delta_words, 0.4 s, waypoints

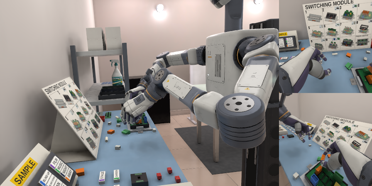R -38 251 968, -3 81 -59, -80 -37 -47, 10, tips 15 29 124, 16 63 125, 7 45 63, -10 42 56, -22 42 51. L -49 254 795, -19 87 46, 93 0 37, 19, tips 15 -23 124, 15 -71 125, 6 -43 74, -10 -40 65, -22 -39 59. Base. Camera 351, -1 18 98, 100 6 0

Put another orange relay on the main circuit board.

R right 13 down 6 away 22 cw 18 tipright 19 close 10t502517495i501485495m500500500r500501500l500500500 L right 0 close 1t500500500i500501500m500500500r500500500l500500500 B500500500
